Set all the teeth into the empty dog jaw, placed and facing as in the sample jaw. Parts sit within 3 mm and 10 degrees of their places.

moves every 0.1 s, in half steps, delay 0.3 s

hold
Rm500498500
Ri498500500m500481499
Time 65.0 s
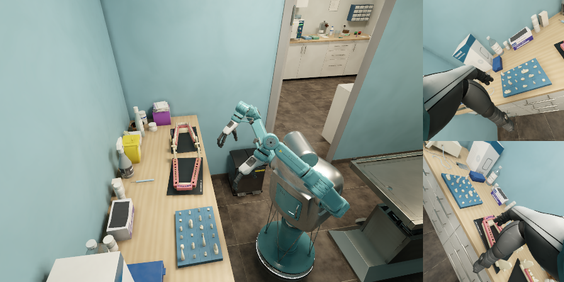C536 R526706522500600500415500447096t515488623i521606624m504606625e573698590 L539694428500600500585500553096t515512623i521394624m504394625e615685415

Ri496500500m500456485
Ri495500500m501444462
Rm502457456
Ri498500500m502480467
hold
Rm501498493
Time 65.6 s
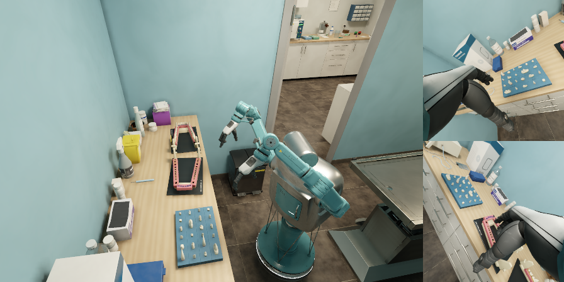C536 R526706522500600500415500447074t515488623i517605624m505549593e573698590 L539694428500600500585500553096t515512623i521394624m504394625e615685415

Rm500500495
R500498500 L500498500
R501490502e503490500 L501490502e496498501
R503482500e505480504 L502480503e493492501
R504474502e507470502 L504472502e494486502
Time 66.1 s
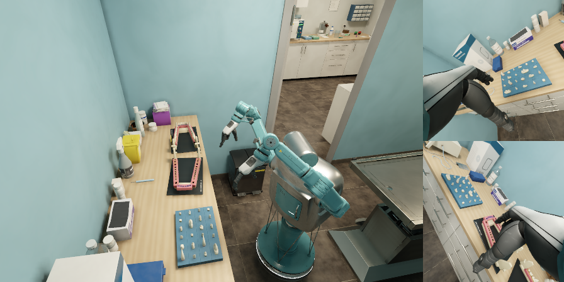C536 R526706522500600500415500447072t515488623i516605624m506543575e573698590 L539693428500600500585500553096t515512623i521394624m504394625e615685415

R501468502e510464503 L503466500e498478507
R500460500e510454503 L500460500e497472512
R501452502e511448501 L501452502498500501500e499466518
R501446502498500501500e512446499 L501446502e499464528
R500448500e512448499 L500450500e500464530
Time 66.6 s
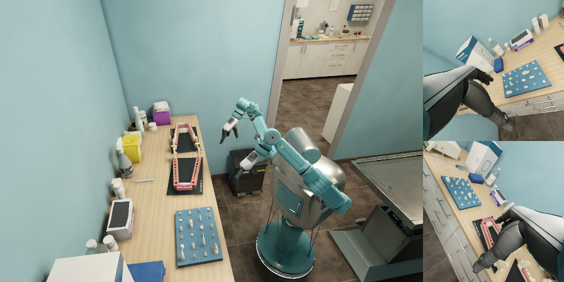C536 R527700522500600499415500447072t515488623i516605624m506544574e574692591 L540686429500600500585500553096t515512623i521394624m504394625e614682416

R500456500e510450500 L498458501e501464524
R500458500e507452499 L500456500e502464526
R500458500e506454501 L500458500e503464523
R500458500e507452499 L500458500e501464524
R500462500e507454502 L499460498e502462522
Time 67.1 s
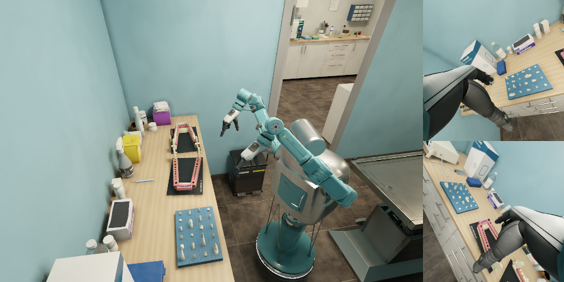C536 R527685523500600499415499447072t515488623i516605624m506544574e577675590 L540672429499600500585501553096t515512623i521394624m504394625e614670424

R500460500e506452501 L499458498e504460528
R500456500e506452498 L498456501e505458542
R500456500e506452498 L498456501e505460549
R500460500e506454501 L500458500e505460542
R499458498e506452501 L500458500e507458535
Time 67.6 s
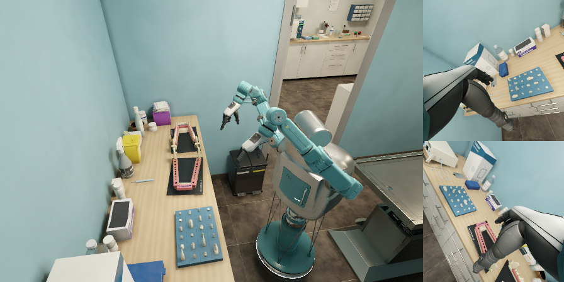C536 R527674523499600499415499447072t515488623i516605624m506544574e579662590 L540661429499600500585501553096t515512623i521394624m504394625e615660432

R499456498e504450499 L504452502e510454523
R500454500e504450499 L509444505498500501500e511452511
R500454500e504450499 L512440509498500501500e513450507
R500454500e506450498 L512440509498500501500e513450507
R499456498e504450499 L511442507498500501500e512450506
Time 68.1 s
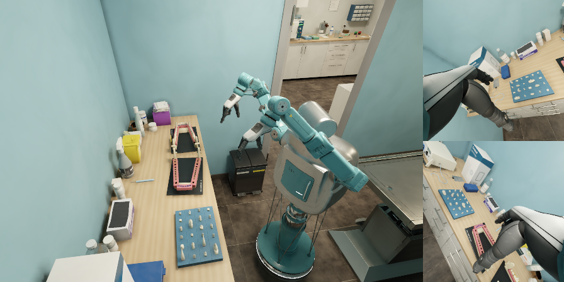C536 R527662522500600499415499447072t515488623i516605624m506544574e580649590 L541648430498600499585502553096t515512623i521394624m504394625e617648440

R499454498e503450498 L511438507498500501500e513450507
R499456498e503452498 L511440507e513450507
R500456500e503452498 L512442509498500501500e511450507
R498454501e503450498 L509440508e512450509
R498452501e502450496 L509440508498498501500e512450509
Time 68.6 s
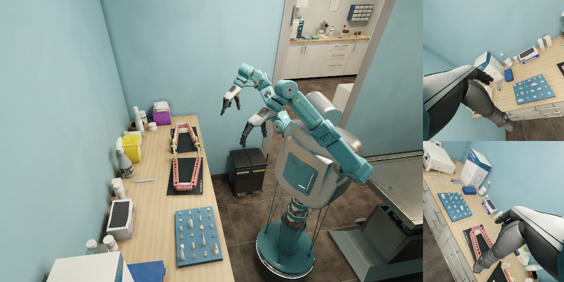C536 R527650522499600499415499447072t515488623i516605624m506544574e582636590 L545632431496600498585505553096t515512623i521394624m504394625e621634442

R499454498502500499500e500452497 L508442507e511450507
R499454498e500452497 L508444507500500500500e509452505
R499456498e502454499 L506446505500500500500e508452504
R500462500e502456503 L505452504e505454494
R500470500e501462504 L504462502e503460468
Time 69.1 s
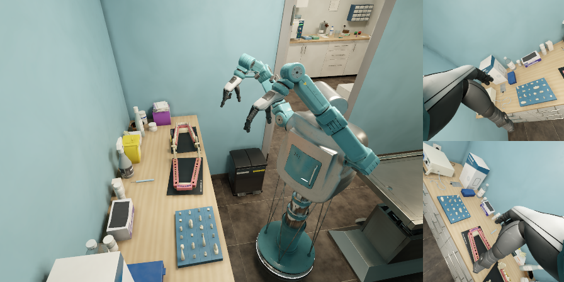C536 R526638522500600500415500447072t515488623i516605624m506544574e582622590 L547617433494600496584507553096t515512623i521394624m504394625e623620444

R499478498e500474503 L504474502500500500500e502472473
R499486498e498486501 L503484500e503484490
hold
hold
R500500500
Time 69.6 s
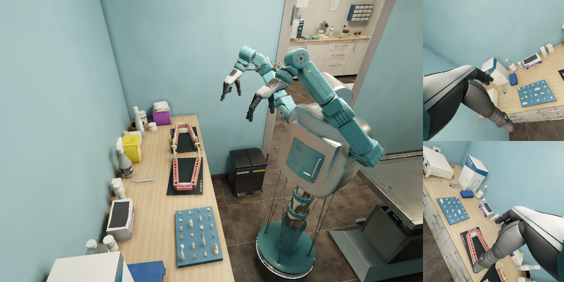C536 R526630522500600500415500447072t515488623i516605624m506544574e582614590 L548609434494600496584507553096t515512623i521394624m504394625e624612440

hold
hold
R502506506500498500500t500503501i499498501
R504518515500496500500t500508501i499492501
R508536527500492500500t500511501i500489501
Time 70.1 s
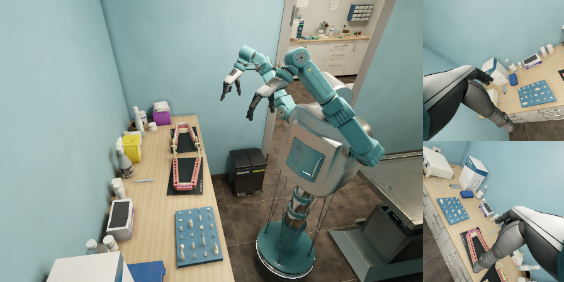C536 R526630522500600500415500447072t515488623i516605624m506544574e582614590 L548608434494600496584507553096t515512623i521394624m504394625e624611440

R513552536500490500500t500511501i500487501
R518572547500486500500t500512500i500487500
R520584553500482500500t500512500i500487500 L500500500
R519588548500480500500t500511500i500488500
R516584541502482499500t500511500i500488500
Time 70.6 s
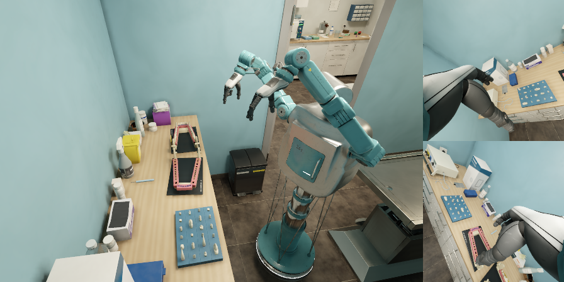C536 R529642529500600499420499440051t515501625i515590625m506544574e580626601 L549608434494600496584507553096t515512623i521394624m504394625e624611440

R516578531502482499500t500511500i500488500
R514576522502482499500t500510500i500488500e425672462
R513576520502484499500t500509500i500490500e456646456 Le499500506
R514588527503484498500t500509500i500495500e496624472
R517598522503480500500t500500499e526614485
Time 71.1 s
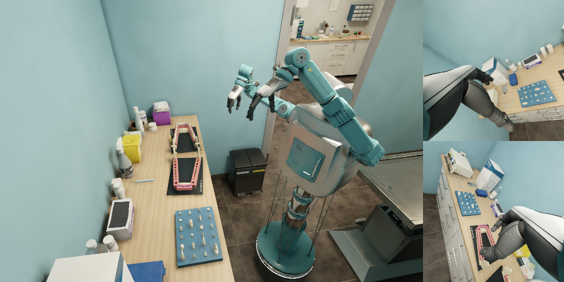C536 R533663538499600498432498427024t515518625i515571625m506543574e565669603 L548608434493600496584507553096t515512623i521394624m504394625e625611443

R518608517503478500500t500508498i501489497m500500499e552602498
R514610512502478499500t500503500i500498500m500500501e567584509
R512610503502478499500m500500501e576562517
R512608493502476499500t500502501m500500501e580544522 Le500498500
R512608486502476499500t501507498i501494498m500500499e571538513
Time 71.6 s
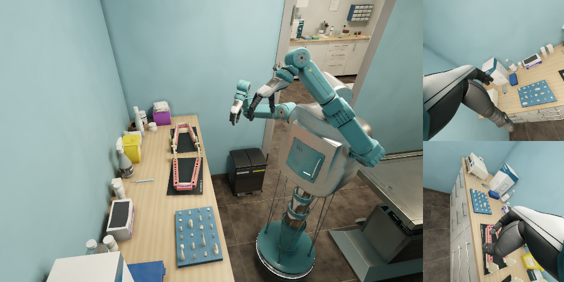C536 R537690543499600499446499416010t515527624i516560624m506543574e573699599 L549608434494600496584507553096t515512623i521394624m504394625e624611440

R510608480500478500500t500502500i500501500m500500499e559542498
R508606471500478500500
R506604465500478500500i499504501
R504602459500480500500
R503600455500480500500m500500501
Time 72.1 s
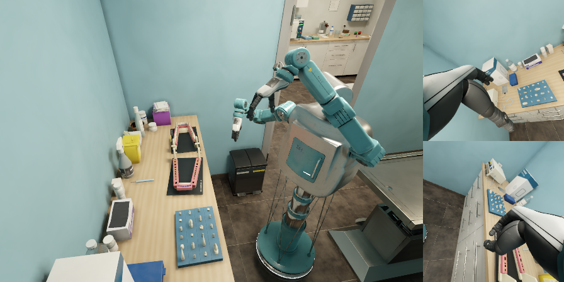C536 R540719539500600500465500406008t516530624i516563625m506543574e590710601 L549608434494600496584507553096t515512623i521394624m504394625e624611440

R504598449500480500500
R501596446498480501500
R499584450498482501500e496530468
R500568457498486501500
R500546470500492500500
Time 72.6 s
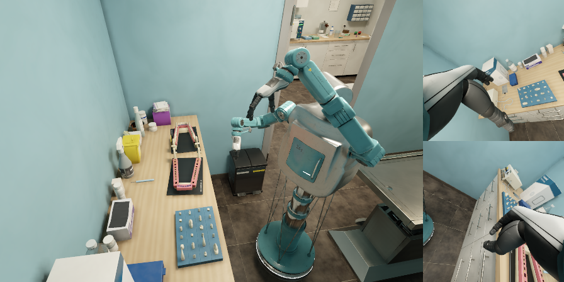C536 R541746527500600500483500401009t515529624i515564625m506543575e593717596 L549608434493600496584508553096t515512623i521394624m504394625e624611440

R498528481500496500500
R500514490
hold
hold
hold
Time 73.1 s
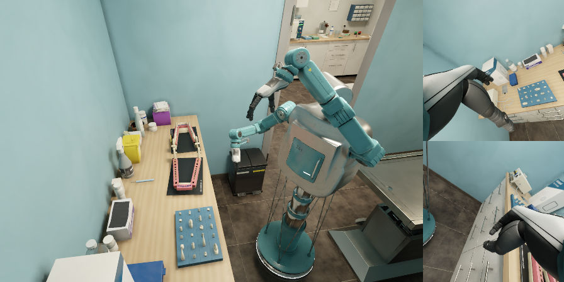C536 R541757519500600500491500400009t515529624i515564625m506543575e592722590 L549608434493600496584508553096t515512623i521394624m504394625e624611441

hold
R500500500
B506502503
B518505510
B533510518
B544514524
B550516527
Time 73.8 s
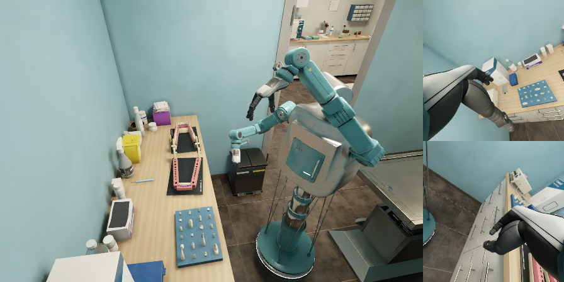C536 R541757519500600499491499400009t515529624i515564625m506543575e591722590 L549608434493600496584508554096t515512623i521394624m504394625e624611440

B550515527
B544513524
B533510518
B518505510
B508502505
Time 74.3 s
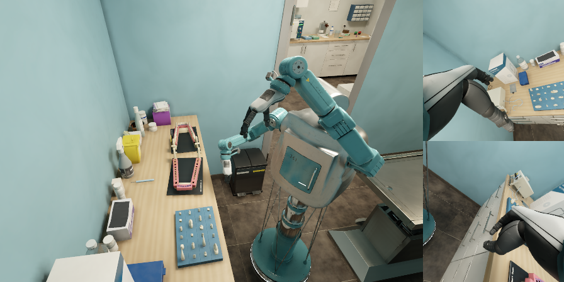C536 R521758486500600500501500400009t515529624i515564625m506543575e563722560 L538608402494600496578507562096t515512623i521394624m504394625e612611414

B514502508
B529505516
B543508523
B551510528
B553510528
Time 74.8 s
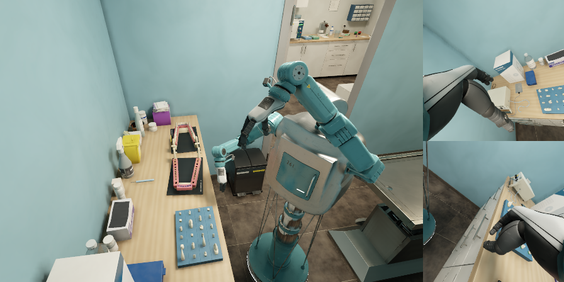C536 R515757474500600499505499400009t515529624i515564625m506543575e552722548 L536607392494600495576508565096t515512623i521394624m504394625e608611405

B546508525
B534506519
B518503511
hold
hold
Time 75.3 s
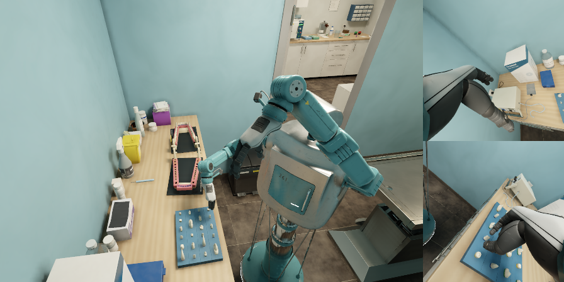C536 R498758440500600500515500401009t515529624i515564625m506543575e529722520 L526608359495600495569507572096t515512623i521394624m504394625e598611383

hold
hold
hold
hold
hold
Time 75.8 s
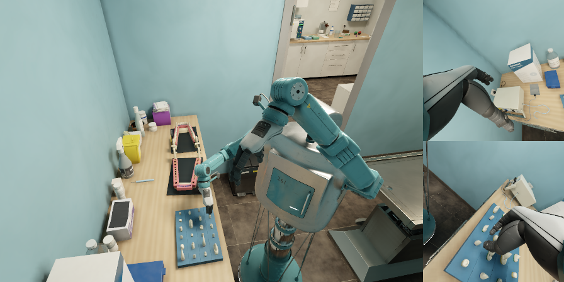C536 R497757438500600500516500401009t515529624i515564625m506543575e528722519 L526608358495600494568508573096t515512623i521394624m504394625e598611382

hold
hold
hold
R503516500
R505532504
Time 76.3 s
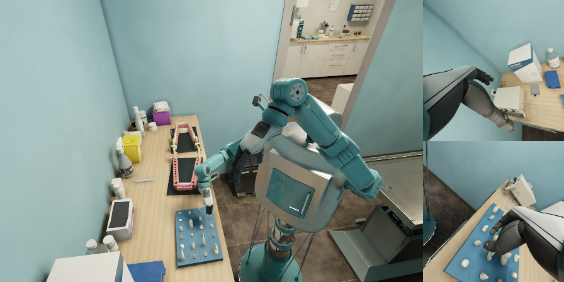C536 R497757437500600500516500401009t515529624i515564625m506543575e528722519 L526608357495600495568508573096t515512623i521394624m504394625e598611382

R505544504500498500500
R504548505
R504542502
R501532502
R500518500
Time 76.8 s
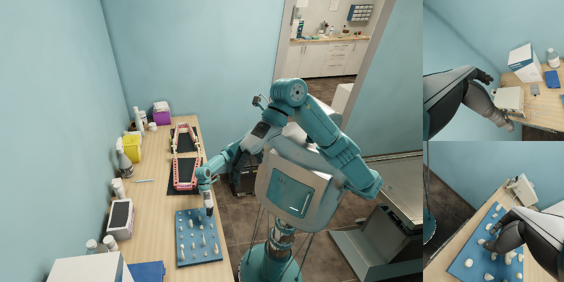C536 R498764437500600500517500401009t515529624i515564625m506543575e531723519 L526608357495600495568508573096t515512623i521394624m504394625e598611382

R500508500
hold
R500502500
hold
hold
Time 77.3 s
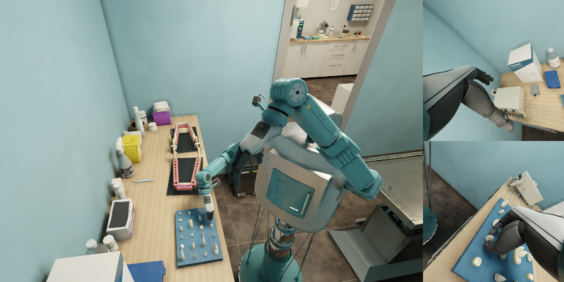C536 R498770438500600500517500401009t515529624i515564625m506543575e532724518 L526608357495600495568508573096t515512623i521394624m504394625e598611382

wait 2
R500502500
hold
R500504500
R500504500
R500504500501500502500
hold
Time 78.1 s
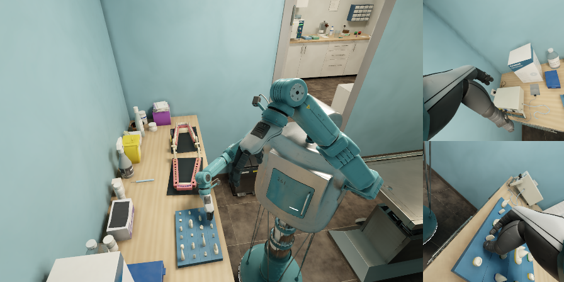C536 R498771438500600500517500401009t515529624i515564625m506543575e533724518 L526608357495600495568508573096t515512623i521394624m504394625e598611382

R501504502
R501506502
R500500500
Ri500501500
hold
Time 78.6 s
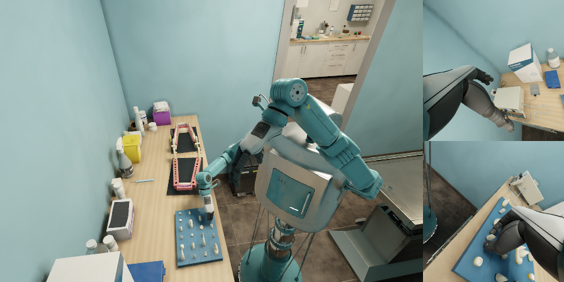C536 R498772438499600500517500401009t515529624i515564625m506543575e533724518 L526608357495600495568508573096t515512623i521394624m504394625e598611382

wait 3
R501500502
R501500502499502498500t500503500i500499500
Rt500505500i500496500
Rt500505500
Rt500505500i500496500
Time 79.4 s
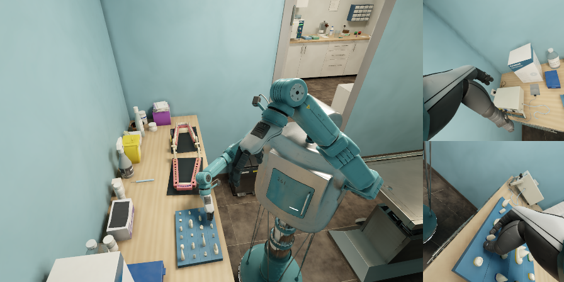C536 R498771438500600500516500401009t515530624i515564625m506544575e533724518 L526608357495600495568508573096t515512623i521394624m504394625e598611382

Rt499505500i500496500
Rt500505500i501496500
Rt500501500i500499500
Rt501504498i501496498m500500498
Rm500500497
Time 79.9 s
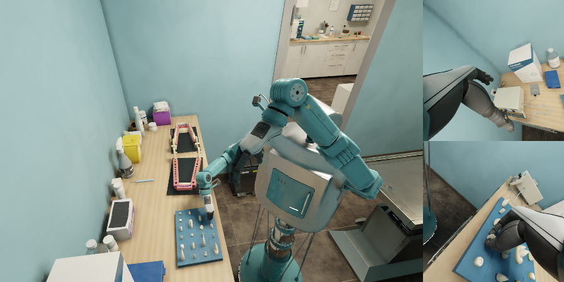C536 R498771438500600500516500401001t515536625i516560626m506544575e533724518 L526608357495600495568508573096t515512623i521394624m504394625e598611382

Rt501506498i501494499
Rt500506499m500500497
Rm500500497
Rm500500497
R500500500
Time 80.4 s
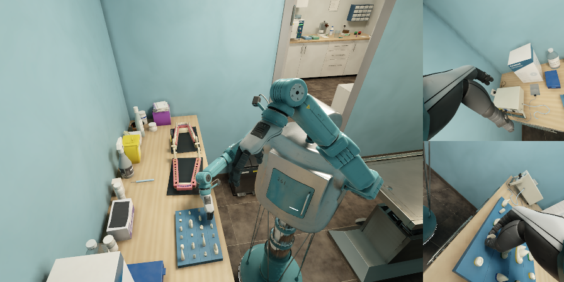C536 R498771438500600500516500401000t516536624i516559626m506544572e533724518 L526608357495600495568508573096t515512623i521394624m504394625e598611382

R500498500
R500490500m500500498
R500472500
R498454507
R486446534500502500500
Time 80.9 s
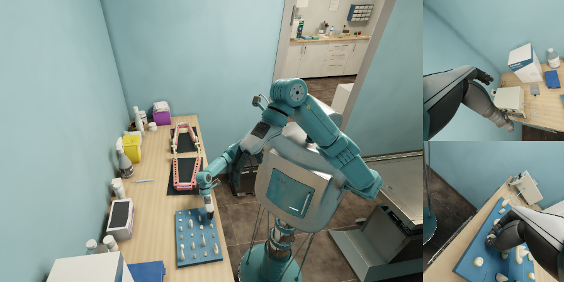C536 R498771438500600500516500401000t515536625i516559626m506544569e533724519 L526608357495600495568508573096t515512623i521394624m504394625e598611382

R472446565500504500500
R461450583500506500500e508464547
R455458593502508499500e513468543
R451466594502508499500e513472536
R448470593501508502500
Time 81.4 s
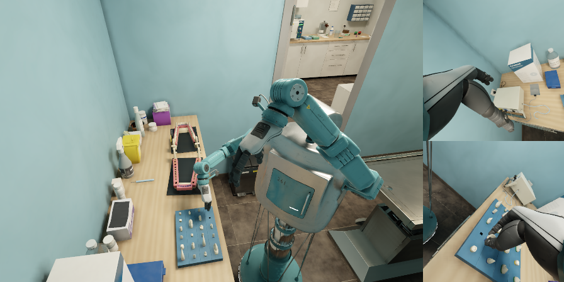C536 R493757450500600500513500401000t515536625i516559626m506544567e532717527 L526608357495600495568508573096t515512623i521394624m504394625e598611381

R444474594501508502500
R441480594502506499500
R437490592502506499500
R438500586501506502500
R448518570501506502500t501506498
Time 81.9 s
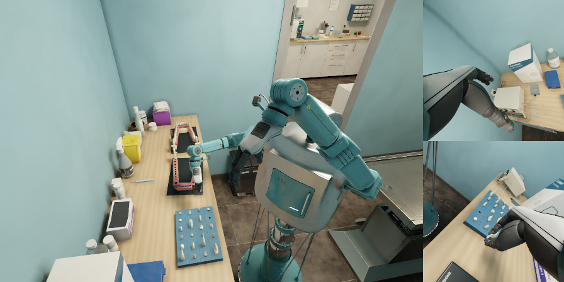C536 R479750475500600500506500400000t515536625i516559626m506544567e534710534 L526608357495600495568508573096t515512623i521394624m504394625e598611381

R464532548
R481532525503502500500
R493526508
R498516501
hold
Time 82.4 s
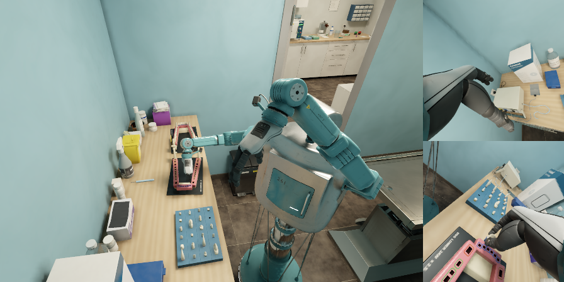C536 R467754491500600500502500400000t515537625i516559626m506544567e530708534 L526608357495600495568508573096t515512623i521394624m504394625e598611381

hold
hold
R500500500497500500500
R500500500494502499500
R500504500t502505499
R500508500497502500500
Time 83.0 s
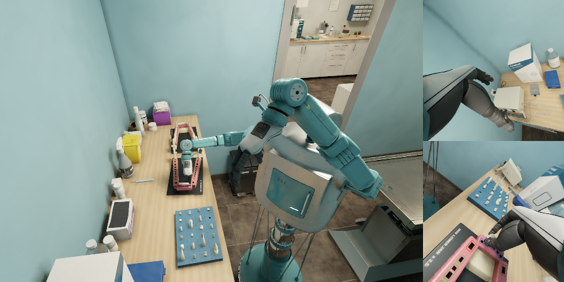C536 R467756491500600500502500400000t515537624i516559626m506544567e530709534 L526608357495600495568508573096t515512623i521394624m504394625e598611381

R500512500
R502512499
R502512499
R500512500
R500512500
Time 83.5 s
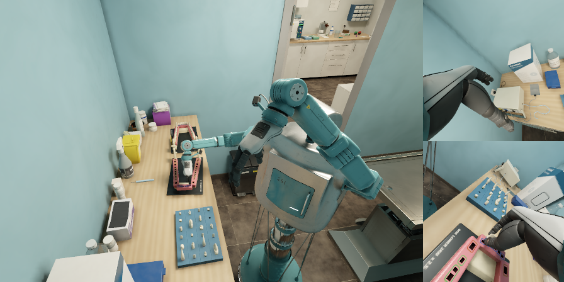C536 R467758491500600498501498400000t517536625i516559626m506544567e531710533 L526608357495600495568508573096t515512623i521394624m504394625e598611381

R501512502
R501512502
R498512501
R498510501
R500508500
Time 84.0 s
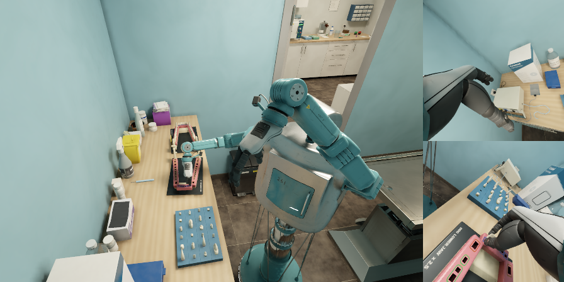C536 R467762491500600497501497400000t517536625i516559626m506544567e531711533 L526608357495600495568508573096t515512623i521394624m504394625e598611381

hold
R500500500
hold
hold
hold
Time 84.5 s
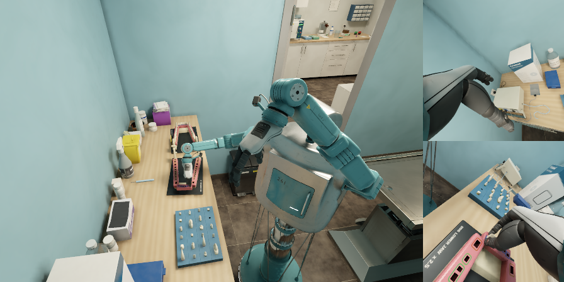C536 R467763491500600498501498400000t517536625i516559626m506544567e531711532 L526608357495600495568508573096t515512623i521394624m504394625e598611381

hold
hold
Rt499505498
R500498500t500502499i500498499
Rt500499500i500501500
R500496500
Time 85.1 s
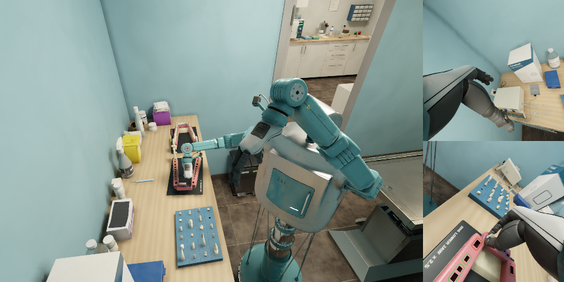C536 R467763491500600498501498400000t517536625i516559626m506544567e531711532 L526608357495600495568508573096t515512623i521394624m504394625e598611381

R500490500t501498500i500502500
R500476500t501498500i500502500
R500452497t500496500i499504500
R506434488t499494500i499505500m500500502
R522440450502496499500i499503500m500501503
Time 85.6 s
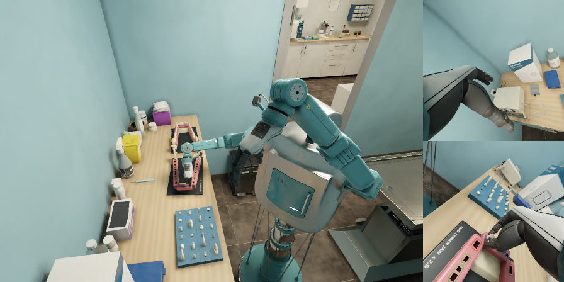C536 R467761491500600498501498400003t517534625i516560626m506544567e531711533 L526608357495600495568508573096t515512623i521394624m504394625e598611381

R538456412502494499500t499498500m500501504
R547474391500494500500
R550488385500494500500m500500502
R552496384500494500500m500500502
R552502384500494500500
